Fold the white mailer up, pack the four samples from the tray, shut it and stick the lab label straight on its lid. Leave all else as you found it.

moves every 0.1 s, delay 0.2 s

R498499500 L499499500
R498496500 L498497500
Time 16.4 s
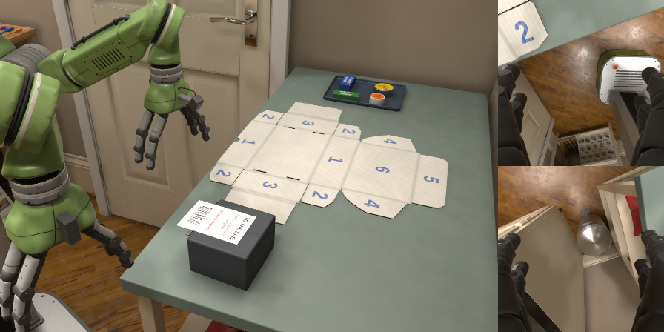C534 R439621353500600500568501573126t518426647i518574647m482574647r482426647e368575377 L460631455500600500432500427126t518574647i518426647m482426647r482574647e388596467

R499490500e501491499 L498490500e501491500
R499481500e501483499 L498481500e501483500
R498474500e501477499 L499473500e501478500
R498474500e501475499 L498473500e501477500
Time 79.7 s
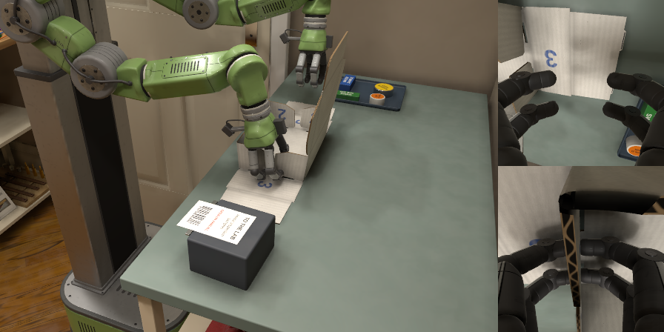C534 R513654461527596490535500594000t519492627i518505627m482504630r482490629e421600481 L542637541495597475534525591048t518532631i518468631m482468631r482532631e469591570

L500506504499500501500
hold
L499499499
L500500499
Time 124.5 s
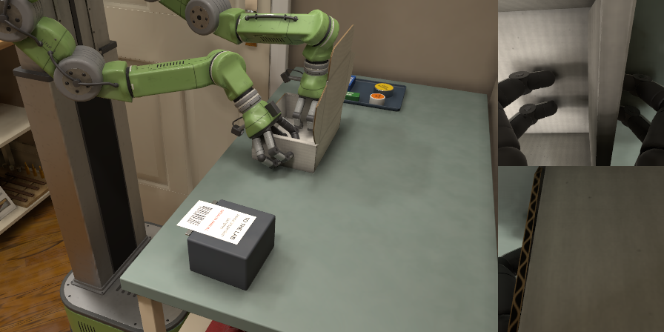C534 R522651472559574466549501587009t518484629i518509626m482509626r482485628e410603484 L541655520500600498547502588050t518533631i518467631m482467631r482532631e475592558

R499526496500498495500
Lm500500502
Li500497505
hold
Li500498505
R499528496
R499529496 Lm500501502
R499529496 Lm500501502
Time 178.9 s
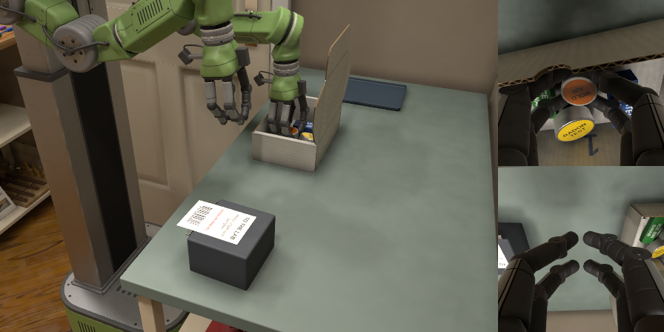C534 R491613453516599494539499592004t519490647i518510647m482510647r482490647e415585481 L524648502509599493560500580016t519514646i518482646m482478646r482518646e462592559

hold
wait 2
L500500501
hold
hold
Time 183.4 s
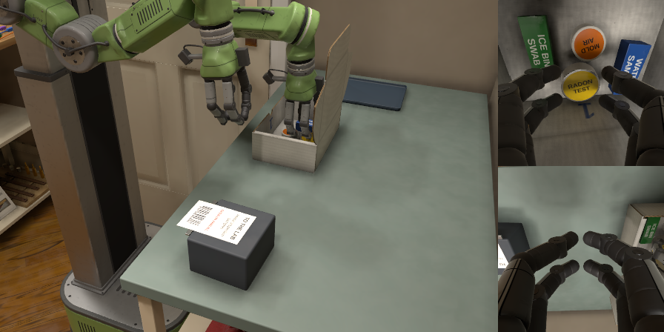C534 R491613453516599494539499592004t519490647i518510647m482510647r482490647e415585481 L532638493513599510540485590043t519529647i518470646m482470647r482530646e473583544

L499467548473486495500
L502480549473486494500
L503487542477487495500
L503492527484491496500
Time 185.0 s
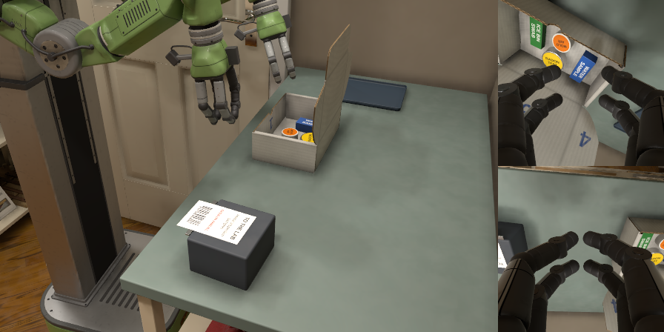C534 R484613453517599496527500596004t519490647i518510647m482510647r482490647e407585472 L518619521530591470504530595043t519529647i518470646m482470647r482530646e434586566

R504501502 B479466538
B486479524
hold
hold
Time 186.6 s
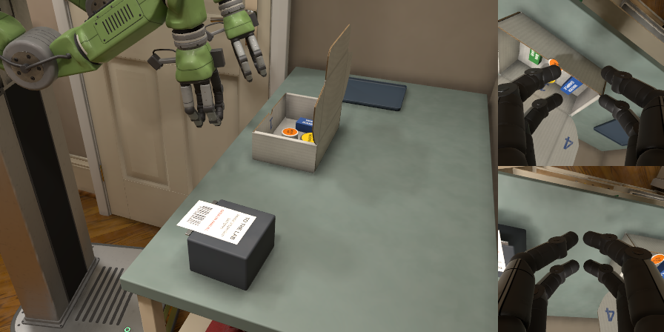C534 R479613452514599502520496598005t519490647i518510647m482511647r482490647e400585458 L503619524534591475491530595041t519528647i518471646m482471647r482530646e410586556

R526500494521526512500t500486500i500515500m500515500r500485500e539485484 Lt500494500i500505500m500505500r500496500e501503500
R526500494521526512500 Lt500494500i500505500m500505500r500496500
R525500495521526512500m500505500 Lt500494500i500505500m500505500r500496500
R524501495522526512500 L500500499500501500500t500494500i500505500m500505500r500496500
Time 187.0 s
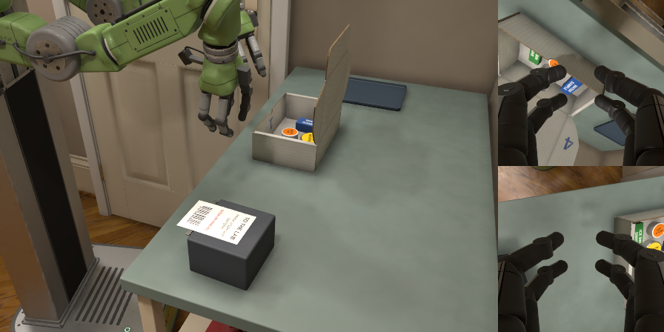C534 R489613450503596526553476582038t519473647i518526647m482526647r482474647e415578453 L503619523534591475491530595027t519520647i518477646m482477647r482524646e411587556

R525500494521526511500 L509500491502504499500t500494500i500505500m500505500r500496500
R525501494521527512500e523496479 L520501482505509499500t500494500i500505500m500505500r500496500e528502491
R526502494521527512500 L532502473508513499500i500505500m500505500r500496500e542500485
R526503495522527512500e510501488 L540503467510516498500i500505500m500505500r500496500e550496480
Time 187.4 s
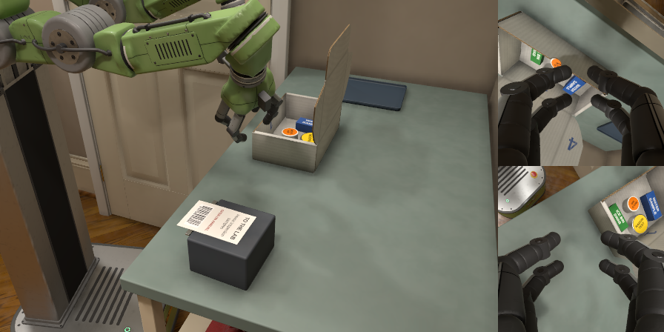C534 R499613448502584554582468548043t519471647i518530647m482529647r482470647e426571445 L505619521533591475495528596014t519513647i518483646m482483647r482520646e412587555

R525502495522526512500 L544502463511518497500i500505500m500505500r500496500
R523502495522526512500 L543502463511518497500m500504500r500496500
R523502496521526512500 L542504463510518498500r500496500
R525502496520526512500 L540509466510517500500r500496500
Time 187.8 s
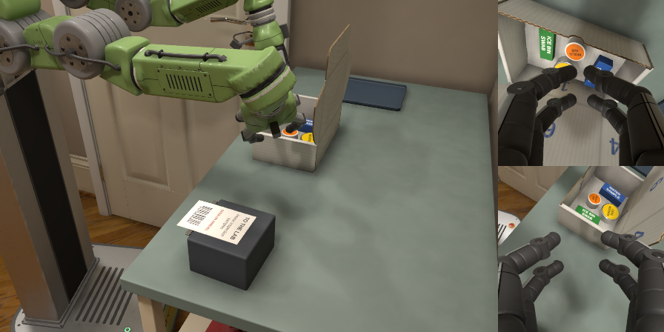C534 R511614446513565575597476505043t519471647i518530647m482529647r482470647e433570436 L521621507530593481518514597006t519510647i518488647m482488647r482515646e431586547

R536502493518524511500 L533524474510513505500r500496500
R547502489516520508500 L523538482509509510500
R550502487509513505500 L512542491507505512500r500499500
R543501488 L505536497505502511500
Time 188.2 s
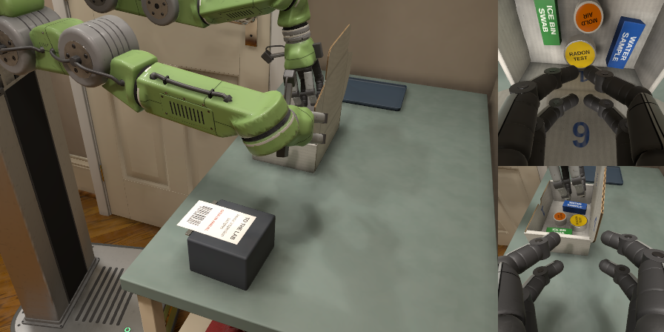C534 R524614443531546583594496467043t519471647i518530647m482529647r482470647e437571431 L536628494522597489538501592004t519510647i518490646m482490647r482511646e450578535

R525499494 L500521501503500507500
hold
hold
hold
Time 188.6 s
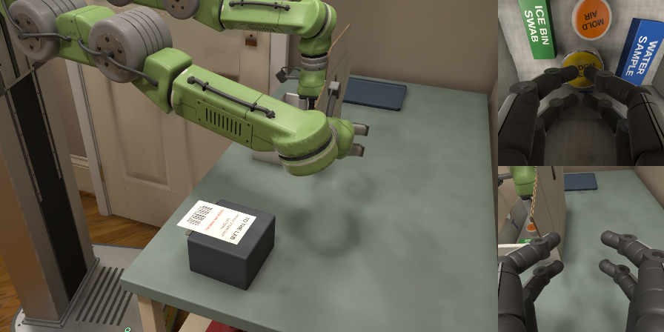C534 R539615438536542583592501460043t519471647i518530647m482529647r482470647e451566423 L539641492509600496541500591004t519510647i518490646m482490647r482510646e462572529

R498499502500500499500
hold
Re496522503 L501501501
hold
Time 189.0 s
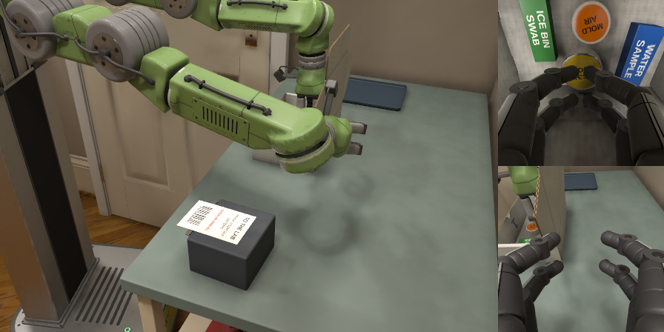C534 R538614439536542583592500460043t519471647i518530647m482529647r482470647e451566424 L538640492509599496540500591004t519510647i518490646m482490647r482510646e462572529

hold
hold
R496497503 L497504502e501497500
R496497505e499502503 L496509503
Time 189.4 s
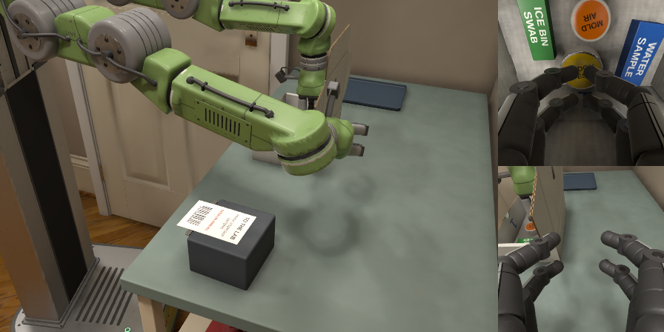C534 R539615438536542583592500460043t519471647i518530647m482529647r482470647e451566423 L538640492509599496540500591004t519510647i518490646m482490647r482510646e462572529

R501498515 L497511502500501500500
R506499525 L498510502
R506498521500501500500 L499507501
R501498511 L499507502
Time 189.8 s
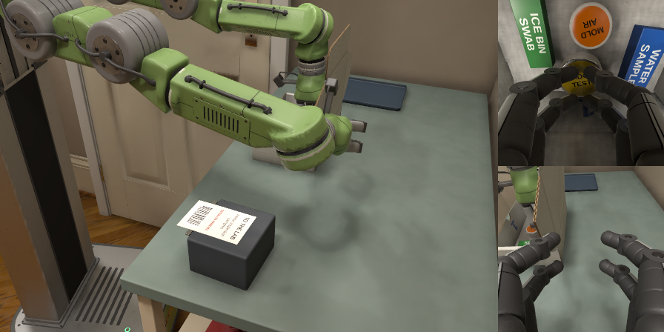C534 R539614442536542583592500460043t519471647i518530647m482529647r482470647e450567425 L538644492509600496541500591004t519510647i518490646m482490647r482510646e462573529

R492500508
R487499511
R485501513 L498507501t499502501i500500501
R486499514
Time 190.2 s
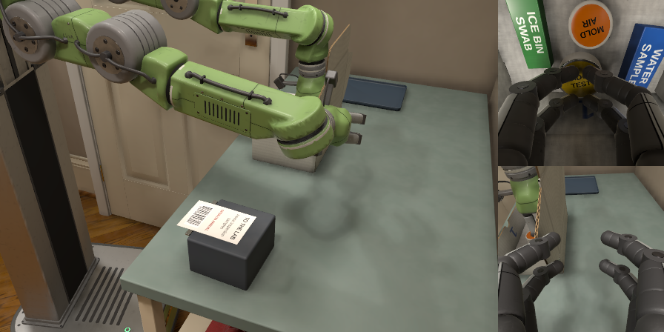C534 R539614447537542583591500459043t519471647i518530647m482529647r482470647e449569429 L538645493509599496541500591003t519509646i518490646m482490647r482510646e463573529

R485499514 Lt499502501
R484500515t500499500
R485500517t500498500 Lt499502501
R486500520 Lt499503501
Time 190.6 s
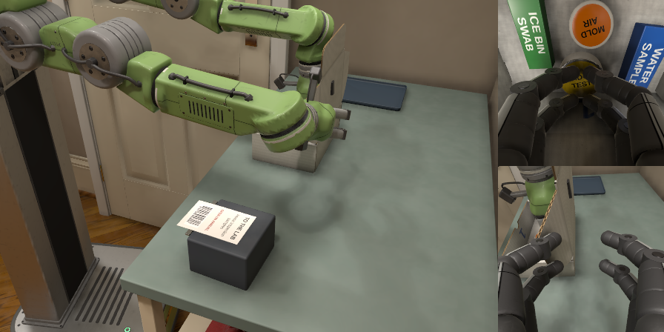C534 R533614452538542583591500459042t518472647i518530647m482529647r482470647e442573433 L538645492509600496541500591002t519509646i518491646m482490647r482510646e463573528

R490499522t500495501
R494499523500499500500
R498500522t500493501 Li500498502
R501500519 Lt500503502
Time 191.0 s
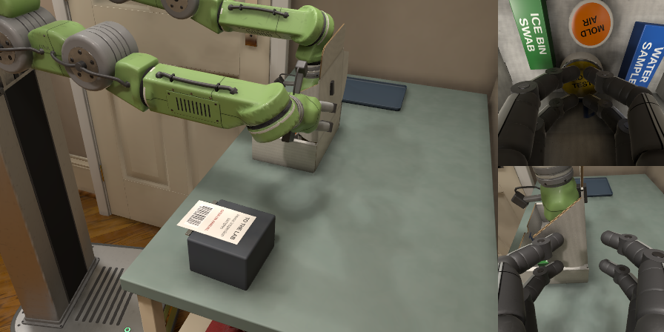C534 R529614460538542582591500459040t518474646i518530647m482529647r482470647e436576438 L538645492509600496541500591002t518510646i518491646m482490647r482510646e463573528

R502500512t500495501 Li500497502
Re498522502
hold
Li500496502
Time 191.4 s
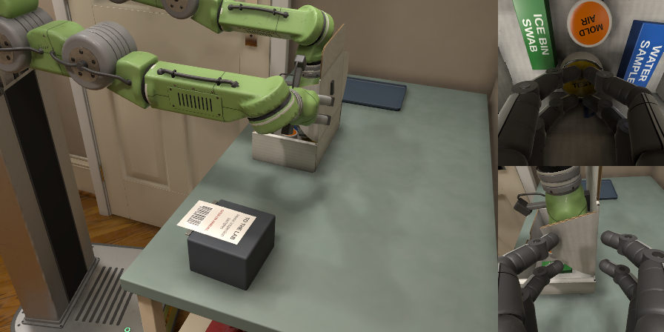C534 R529614465537542583591500459045t518469647i518530647m482529647r482470647e435577442 L538645492509599496541500591002t518509646i518491646m482490647r482510646e463573528

R500500503t500502500i500496500m500497500r500503500
R505501508t500505500i500494500m500495500r500506500e503504502 Le499503501
R509502513t500506500m500495500e507507504 Lt501504502e499502501
R512501515t500506500i500494500m500495500r500506500 Li500495502
R512500515t500506500i500500499m500495500r500506500
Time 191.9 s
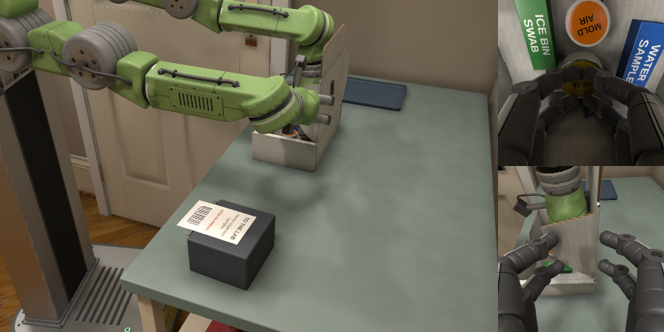C534 R529614466537542583591500459042t518469647i518527647m482527647r482473647e435578442 L538645492509599496541500591002t518509646i518491646m482490647r482510646e463572528

R511499514t500506500m500499500r500506500
R510500514t500500499i500502500m500501500r500506500
R509500512t500498500r500506500 Li500495502
R509500510r500506500 Lt500504502
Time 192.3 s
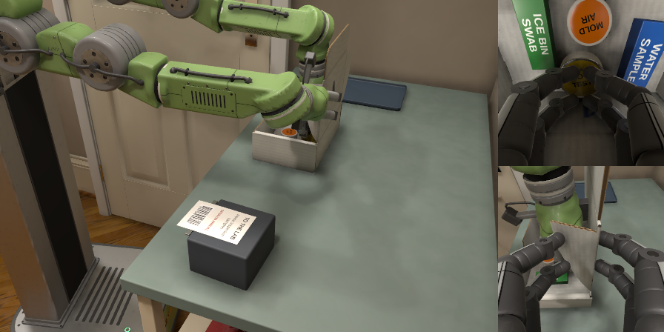C534 R534614471536542583592500460032t518476647i518524646m482523647r482480647e439578443 L538645492509599496541500591002t519509646i518491646m482490647r482510646e463572528

R507500508r500506500
R505499506t500505498i500493498m500493498r500507497
R503499504t500507498i500490497m500490497r500508496 Lt500505502i500494502
Rm500490498r500507497
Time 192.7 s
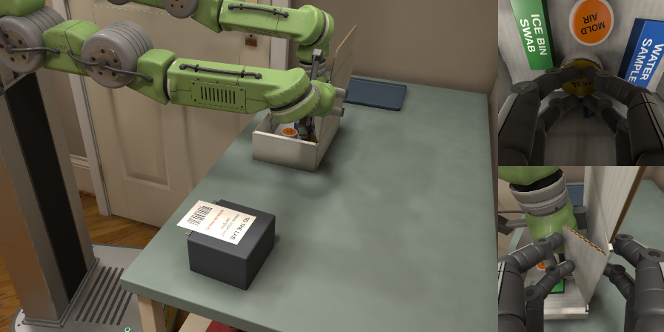C534 R538614475537542583592500460035t518474647i518526647m482524647r482485647e442577444 L538645492509599496541500591003t519509646i518491646m482490647r482510646e463572528

Rt500505499i500492498m500492498r500508497 Li500494503
Rt500505499i500492498m500492498r500509497 Lt499505502
Rt500505499i500492498m500492497r500511496
Rt500505499i500491498m500491497r500512496 Lt499506502
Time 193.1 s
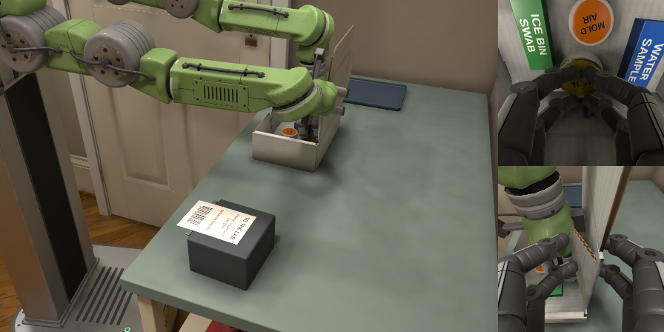C534 R539614476537542583591500459021t518481645i518518645m482516645r482489645e442577445 L538645492509599496541500591003t519509646i518490646m482490647r482510646e463572528

Rt500505499i500491497m500490497r500512495
Rt500505499i500490497m500489497r500513495
Rt500505499i500490497m500488496r500514494 Lt500505502
Ri500489496m500488495r500516493
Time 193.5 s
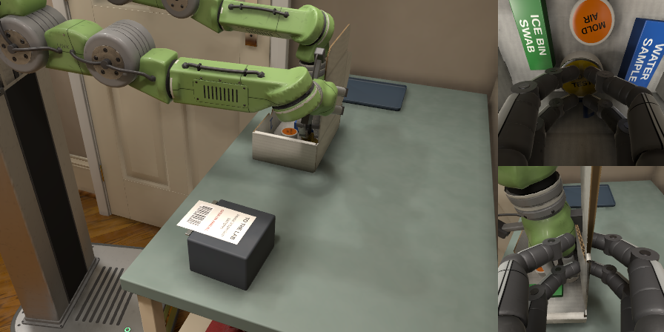C534 R539614476537542583591500459009t518487644i518512644m482512644r482493645e442577445 L538644492509599496541500591004t518510647i518491646m482490647r482510646e463572528

R499500501t500505498i500489495m500486494r500518492 L496505502499500499500t500508502i500490502m500497500r500503500
R499502501t500506497i500487494m500485493r500519490 L495494504498500495500t500514502i500483502m500491500r500509500
R499503501m500484493r500520490 L493480508496500490500t500522501i500475501m500486500r500514500e472521515
Rt500507497i500485493m500483492r500521489 L489468517493501485500t500521499i500476499m500483500r500517500
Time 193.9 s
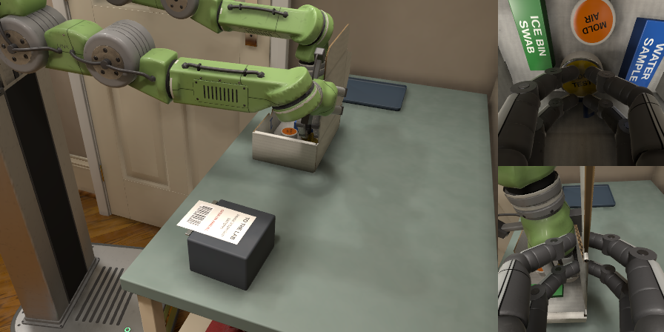C534 R539614476537542583591500459006t518489644i518511644m482511644r482493645e442577445 L538644493510599495541500591008t518513647i518488647m482489647r482511646e463572529

Rt500507496i500484492m500482491r500522488 L484465528492501482500i500485498m500481500r500519500
Rt500508496i500483491m500481490r500524487 L485466538490504481500t500508499m500484500r500516500
R499503501t500509496i500482491m500480490r500525486 L492466544488510479500t500503499
Rt500510495i500481490m500479489r500525485 L500467547487515479500
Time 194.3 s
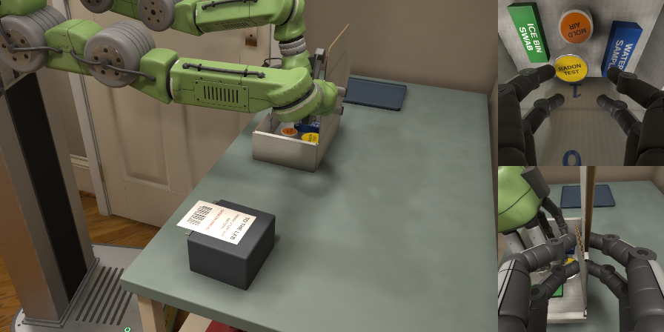C534 R539615476537542583591500459005t518490643i518511644m482511644r482493645e442577445 L534632500531594485542500591057t518536647i518463647m482470647r482530647e447583538

Ri500480489m500478488r500526484 L507469546486518479500
Rt500511494i500479488m500477487r500527483 L513472542486520480500
Rt500512494i500478488m500476487r500528483 L519475540486521481500
Rt500513494i500477487m500475486r500529482 L529481533486521483500
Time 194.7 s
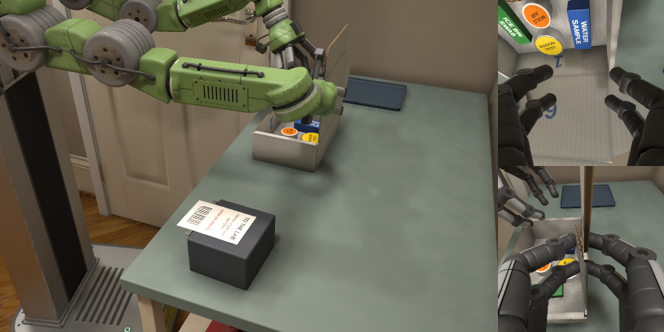C534 R539615476537542583591500459004t518490643i518510644m482511644r482493645e442577445 L536619518549577459561503579060t518538646i518462646m482462647r482538646e432591552

Rt500513493i500476486m500474485r500530481 L542488525486521485500
Rt500514493i500475486m500473484r500531480 L547493513488517489500
Ri500474485m500472483r500532479 L543495500493511494500
L527497488498506497500
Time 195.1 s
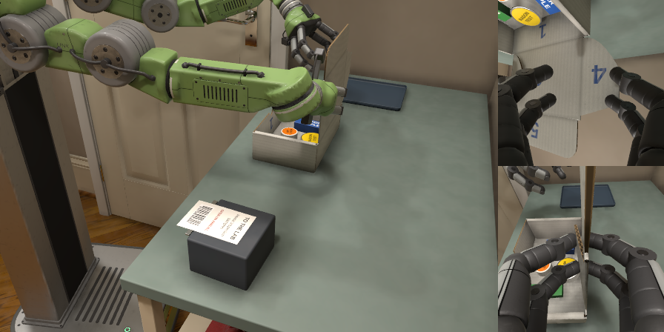C534 R539615476537542583591500459004t518490643i518510643m482511644r482493645e442577445 L550611529547555431582501557061t518538646i518462646m482462647r482538646e442591561

L507499480500502499500
L490500481500499500500
L481500488500496500500
L479501496500493500500
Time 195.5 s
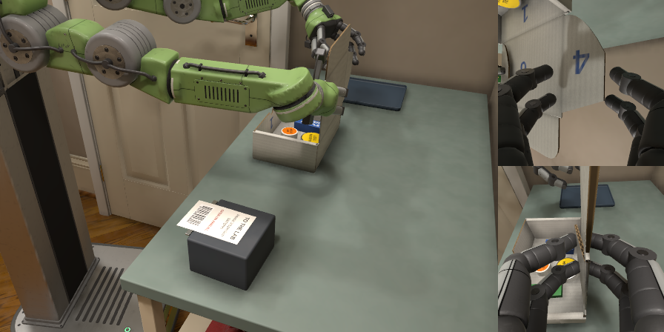C534 R539615476537542583591500459004t518490643i518510643m482510644r482493645e442577445 L559610523543550425587500550061t518538646i518462646m482462647r482538646e455585563

L479502498500491500500t501498500
L480502496500488500500t501496500
L480502493500485501500t501495500
L481502490500483501500
